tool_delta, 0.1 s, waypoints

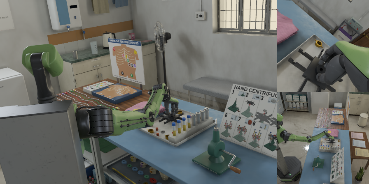R 131 729 1591, 0 100 0, 69 0 72, 22, tips 15 28 124, 24 65 125, 6 64 125, -10 42 56. Base. Camera 791, -3 33 94, 100 10 0

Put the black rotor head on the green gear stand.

R503498481500501501486t502520493i498490497m500491497r500500500 B500500501
